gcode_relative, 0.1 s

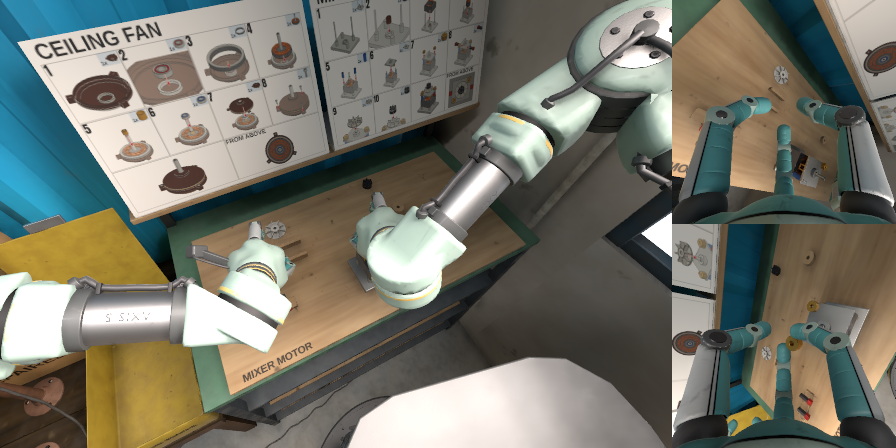R 498 -2 207, 72 -15 -68, -67 12 -74, 24, tips 0 -25 146, 15 8 147, -15 8 148. L 496 214 196, 74 0 -67, 67 -7 74, 35, tips 0 25 147, 22 -13 146, -22 -13 147. Base. Camera 186 146 683, 56 -13 -82, -24 -97 -1

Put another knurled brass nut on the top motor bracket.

T1 G91 G1 X-7.7 Y0.9 Z-4.0 A0.0 B0.0 C-0.8 S8.5
T2 G91 G1 X0.0 Y0.0 Z0.0 A0.0 B0.0 C0.0 S34.5
